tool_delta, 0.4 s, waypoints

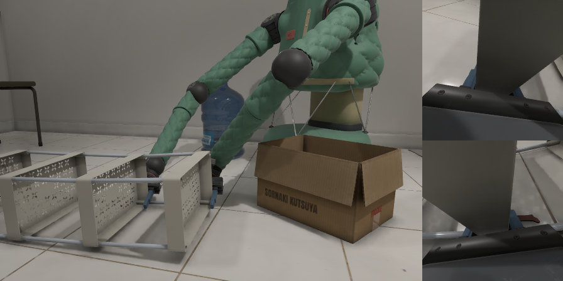R -269 437 1061, -14 44 -89, -99 0 16, 48. L -28 413 996, -14 38 -91, -99 4 16, 48. Camera 461, 0 19 98, 100 1 0

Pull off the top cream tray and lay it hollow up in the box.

R485508494507499496487 L511486508509503500491
